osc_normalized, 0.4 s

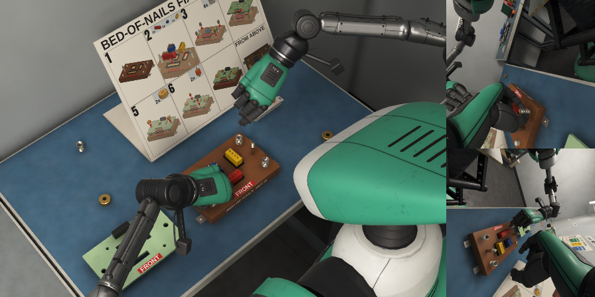R 463 -159 142, 41 19 -89, -35 94 4, 21, tips 15 22 124, 15 73 125, 6 43 74, -10 40 66, -21 39 59. L 410 9 50, 35 -25 -90, 52 86 -4, 3, tips 15 -35 124, 16 -61 125, 7 -45 63, -10 -43 55, -22 -42 51. Camera -102 498 1156, 42 -43 -80, -73 -68 -1

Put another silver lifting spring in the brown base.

[0.000, 0.000, 0.000, 0.000, 0.000, 0.000, 0.56, 0.000, 0.000, 0.000, 0.000, 0.000, 0.000, 0.000, 0.000, 0.000, 0.000, 0.000, 0.000, 0.000, 0.000, 0.000, 0.002, -0.001, -0.020, 0.000, 0.000, 0.000, 1.00, -0.001, 0.009, 0.001, -0.002, -0.009, 0.001, 0.000, 0.000, 0.000, 0.000, 0.000, 0.000, 0.000, 0.000, 0.000]
